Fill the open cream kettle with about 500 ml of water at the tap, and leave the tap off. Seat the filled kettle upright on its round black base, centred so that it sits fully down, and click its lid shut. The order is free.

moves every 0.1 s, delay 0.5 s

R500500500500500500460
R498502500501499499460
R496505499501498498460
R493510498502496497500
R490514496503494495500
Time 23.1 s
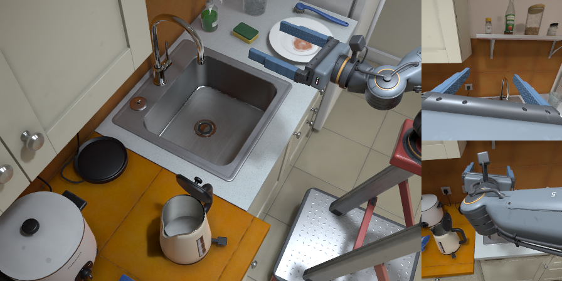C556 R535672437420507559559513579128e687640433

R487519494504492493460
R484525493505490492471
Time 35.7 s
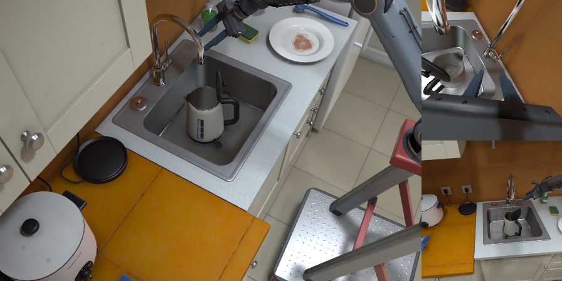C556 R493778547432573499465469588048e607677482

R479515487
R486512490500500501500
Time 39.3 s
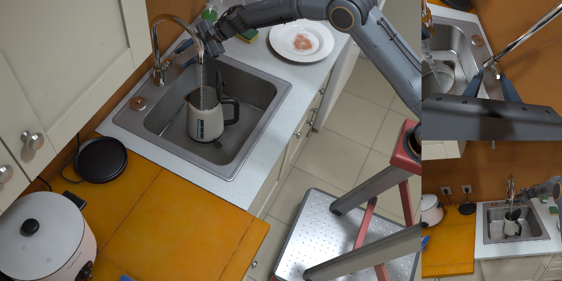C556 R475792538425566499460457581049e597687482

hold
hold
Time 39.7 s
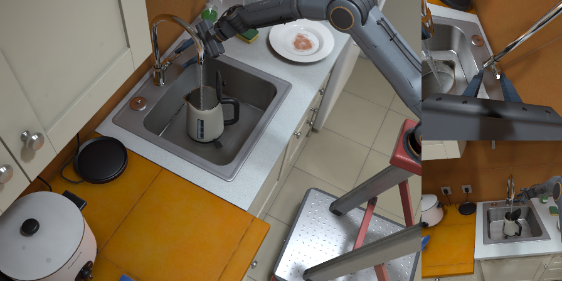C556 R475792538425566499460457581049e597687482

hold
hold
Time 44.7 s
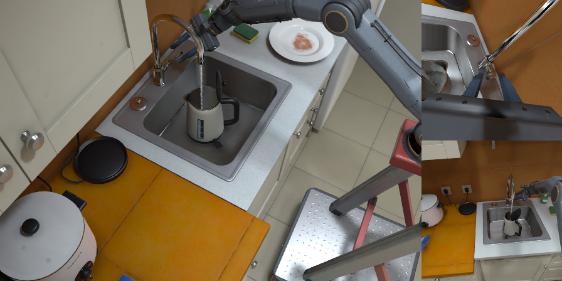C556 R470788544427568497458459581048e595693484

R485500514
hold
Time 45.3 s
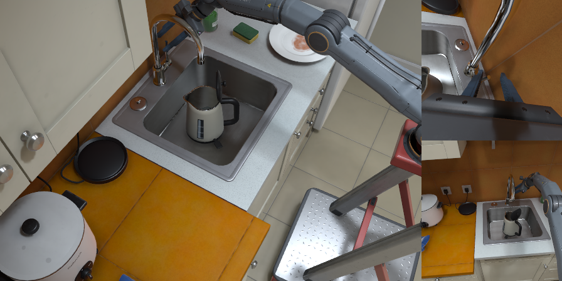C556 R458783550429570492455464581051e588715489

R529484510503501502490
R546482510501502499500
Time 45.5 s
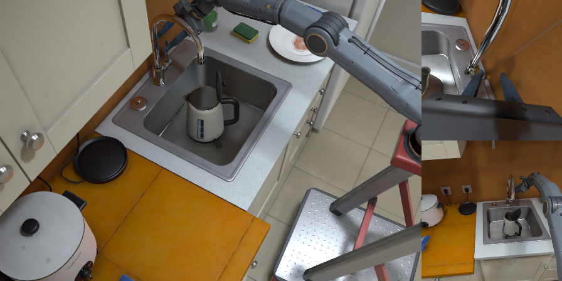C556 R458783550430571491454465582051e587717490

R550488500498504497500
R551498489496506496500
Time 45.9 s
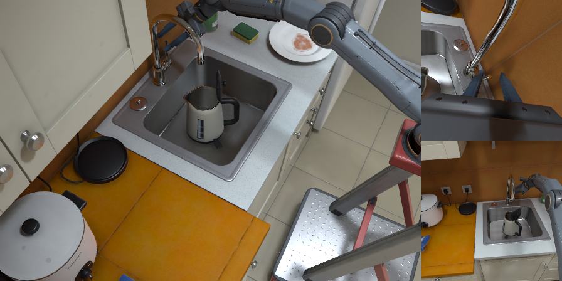C556 R460782551426567495458460582048e589708488

R550504482494506495500
R551505482495507495500
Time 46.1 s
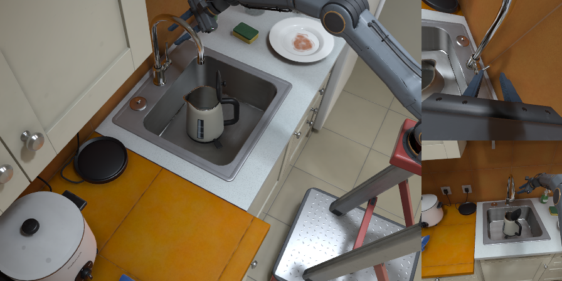C556 R472778554427568497460460583048e595697488

R550505481494508496500
R548506476493508496500
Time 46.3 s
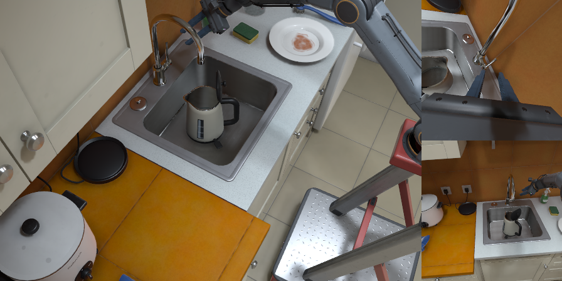C556 R483777551428570499463464586039e601686486

R544509471492508497500
R537511464491510499500
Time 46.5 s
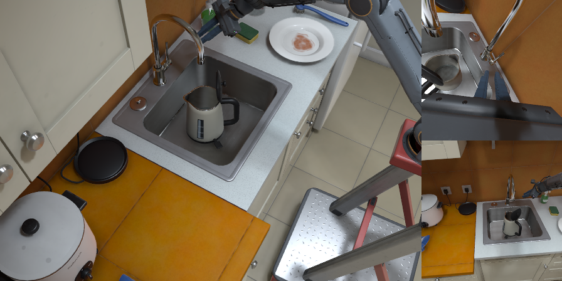C556 R494778547431572499466468589007e607678483

R529513458490511500500
R519514453490511502500
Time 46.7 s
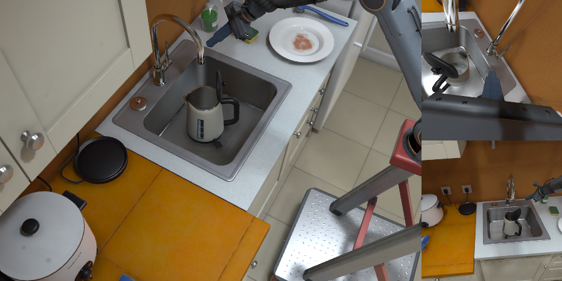C556 R505779543433574500470473592000e612670479

R509515453490510503500
R495514461491508503500
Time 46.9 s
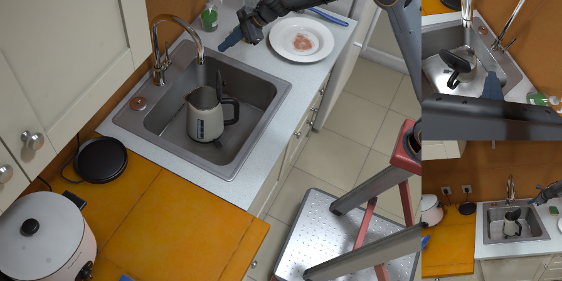C556 R515780537434575501476478595000e618664476

R481510472493506502500
R472507485496503501500
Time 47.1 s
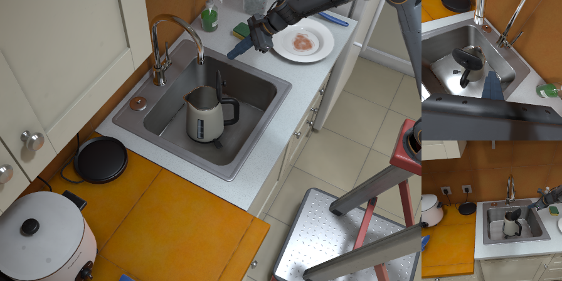C556 R523783529434575501484485598000e622660472

R467504495
R465506500
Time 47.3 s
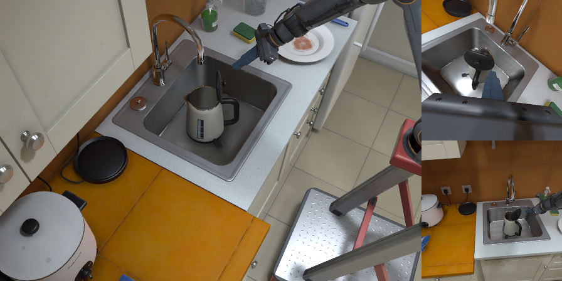C556 R526786519433574501493492599000e624656468

R464511500
R464516500
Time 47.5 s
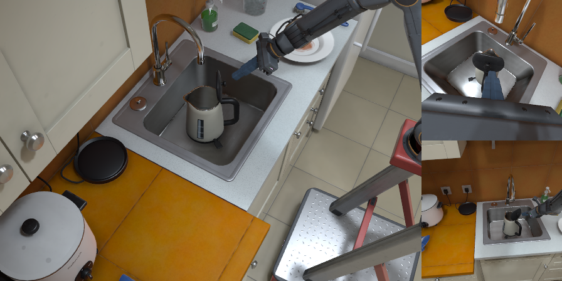C556 R524789511431572500498498600000e623656465

R466516501
R472518501
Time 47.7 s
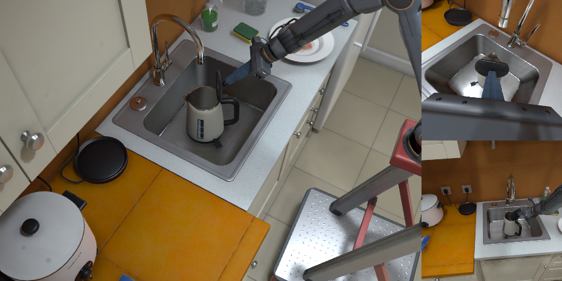C556 R517790509431572500500500600000e619657465

R480518501
R489515500
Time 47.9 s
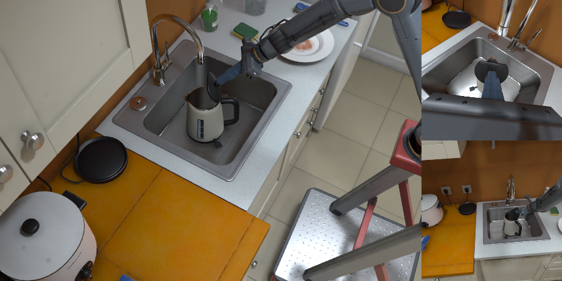C556 R510791508431572500500500600000e615660465

R496512500
R500510500
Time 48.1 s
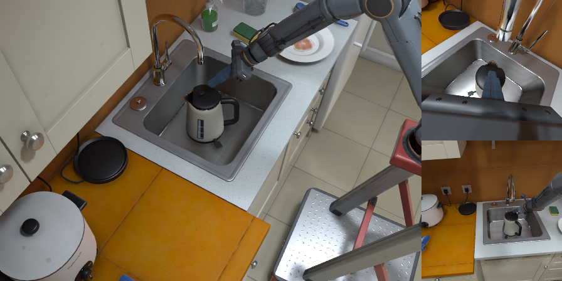C556 R502795509431572500500500600000e609664466

R500512500
R501511500
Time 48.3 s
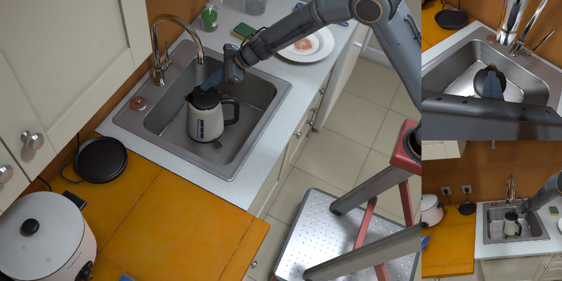C556 R496799509431572500500500600000e604669468

hold
hold
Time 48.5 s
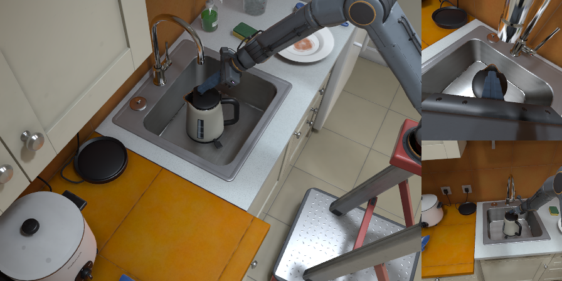C556 R494802509431572500500500600000e602672469

R500504500
R503497500500500498540
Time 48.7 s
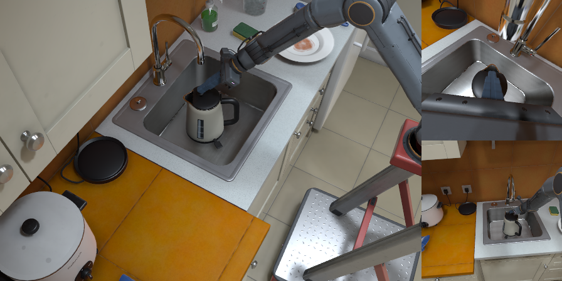C556 R494802509430571500500500600000e601673469

R514490500500500497540
R528487500500500496540
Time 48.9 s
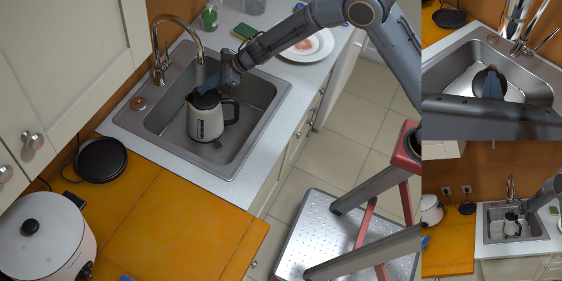C556 R494802509430571500500500600000e601673469

R540496500501500494540
R548508500500500492540
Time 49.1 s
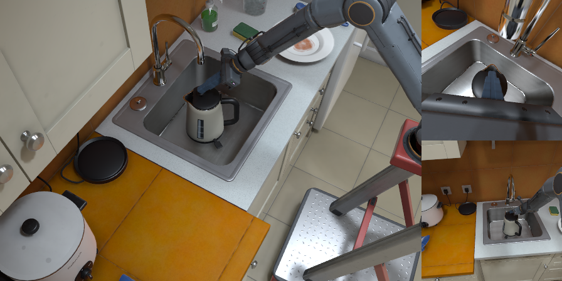C556 R494802509430571500500500600000e601673469

R551513500500500492533
R550514500500500492500
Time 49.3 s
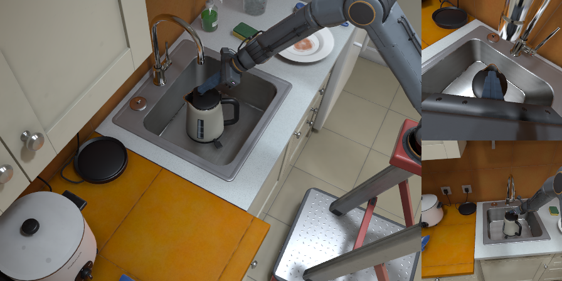C556 R495801509431572500500500600000e602672469

R546517500500500492500
R541519500500500492500
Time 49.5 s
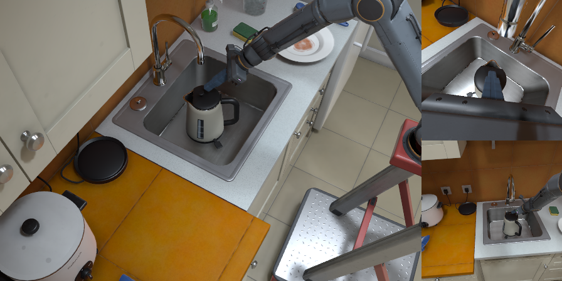C556 R502799509433574500500500600004e605668468

R530516500500500494500
R519511499500500496500
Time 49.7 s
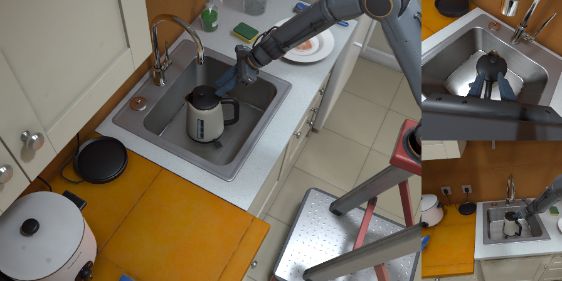C556 R513801509438578500500500600046e610665467

R510507499
hold
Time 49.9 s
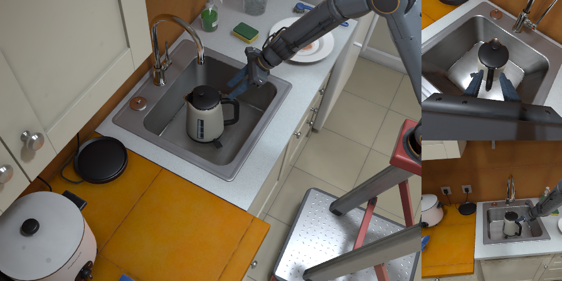C556 R524804509442581500500500600048e613662468

hold
hold
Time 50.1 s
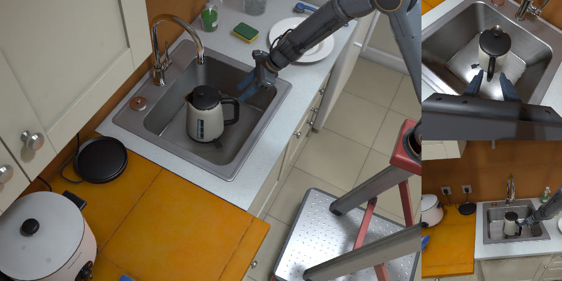C556 R532808509446584500500500600048e615662469

R496505500
R491513500
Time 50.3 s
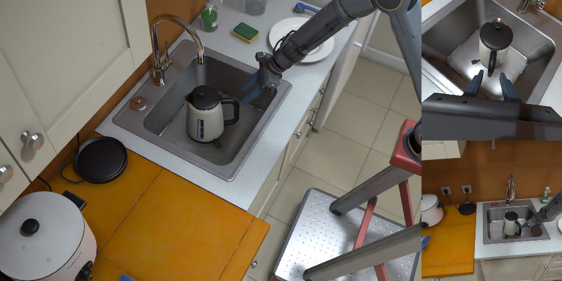C556 R536810509448586500500500600048e616662469

R486523500500501500500
R482530500
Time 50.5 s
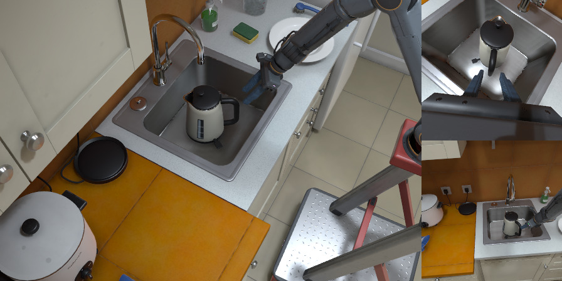C556 R536811509448586500500500600048e616662469

R478534500500501500500
R478535499
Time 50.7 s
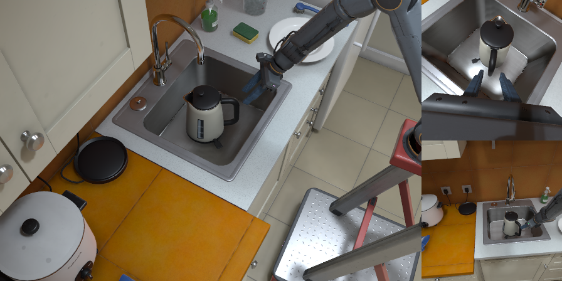C556 R536811509448586500500500600048e616662469

R480533500
R482528500500501500500
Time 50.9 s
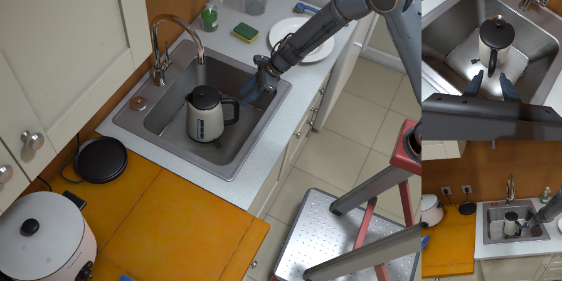C556 R533815509449586500500500600048e614664470

R486520500
R490513500
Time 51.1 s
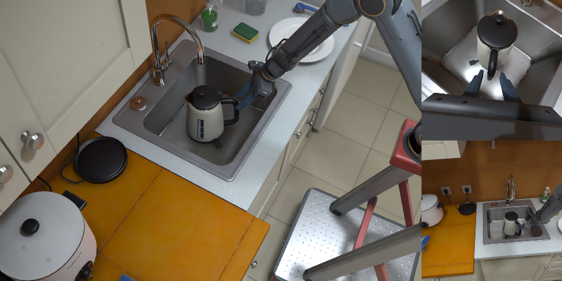C556 R529822509449586501501500600048e609669473

R495506501
hold
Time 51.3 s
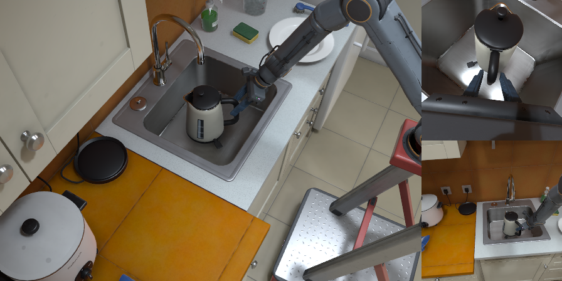C556 R524830508449586501501500600048e603675475

R500499500
R500500500500500501460
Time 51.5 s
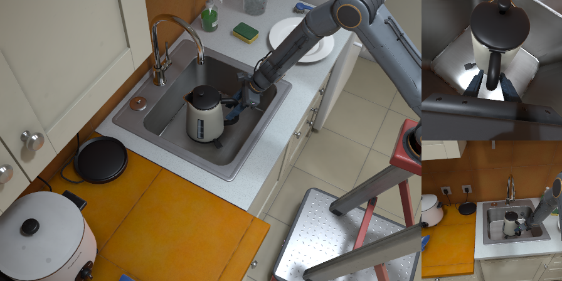C556 R520835508449586501502500600048e598681476

R500500500500500500460
R500500500500500500460
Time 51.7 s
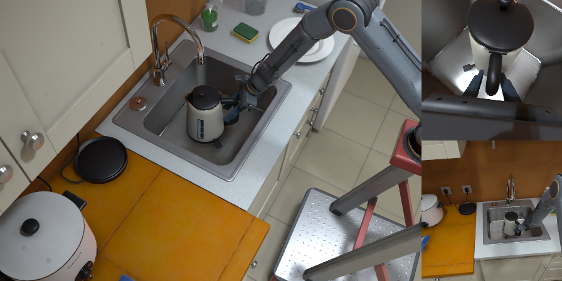C556 R519838508449586501502500600048e596684477

hold
hold
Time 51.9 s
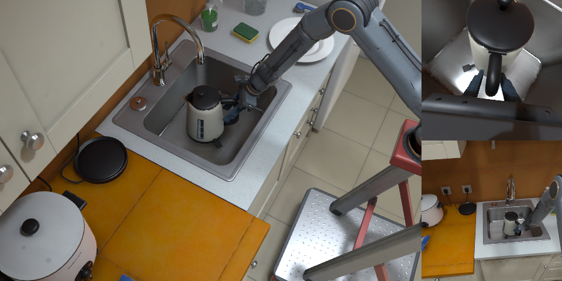C556 R519838509449586501502500600048e596684477

R500500500500500500474
hold
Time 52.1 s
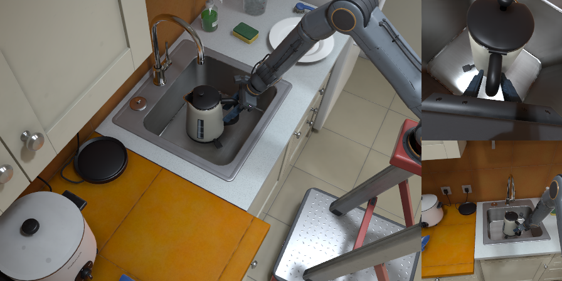C556 R519838509448586501502500600048e596684477

hold
hold
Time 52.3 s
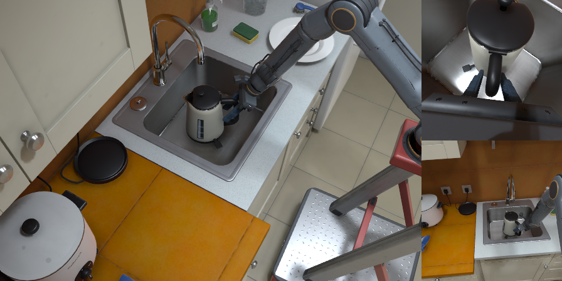C556 R518838508449586501502500600037e596684477

hold
hold
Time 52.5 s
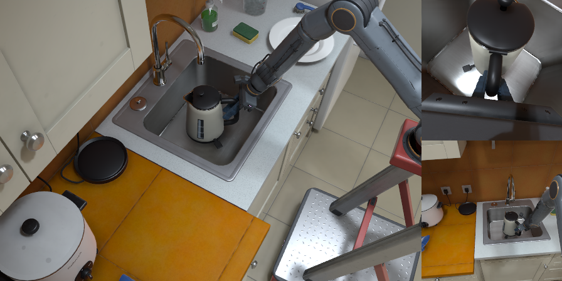C556 R519838508448586501502500600023e596684477

R501492500
R502484497500500501500
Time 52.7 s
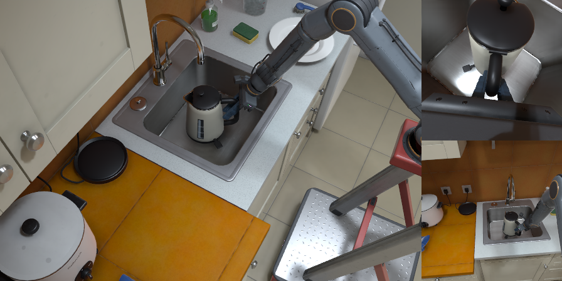C556 R519838508448586501502500600024e596684477

R502472488500500502500
R501465477500499503500
